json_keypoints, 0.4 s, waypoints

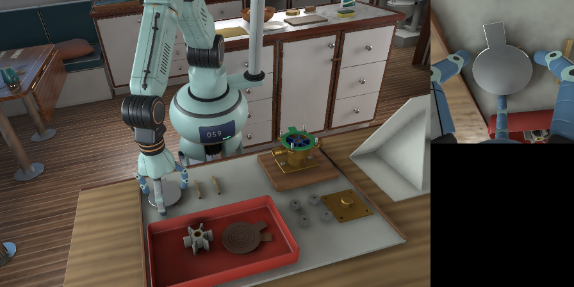R 439 -240 23, 1 0 -100, 63 78 1, 101, tips 0 -59 147, 51 29 146, -50 29 147. Base. Camera 1074 -208 593, -81 15 -56, 24 97 -8
{"arm": {"points": [438.7, -240.2, 143.1, 401.7, -286.9, 22.7, 477.2, -192.9, 23.5], "thumb": [0.0, -58.7, 146.6], "index": [50.7, 28.9, 146.3], "middle": [-50.3, 28.6, 146.6]}, "base": [0.0, 0.0, 0.000]}

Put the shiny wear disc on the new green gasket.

{"arm": {"points": [439.2, -240.0, 141.0, 409.7, -276.6, 20.9, 468.9, -203.1, 21.1], "thumb": [0.0, -46.7, 146.5], "index": [37.8, 21.8, 146.1], "middle": [-39.3, 22.6, 146.6]}, "base": [0.0, 0.1, 0.000]}
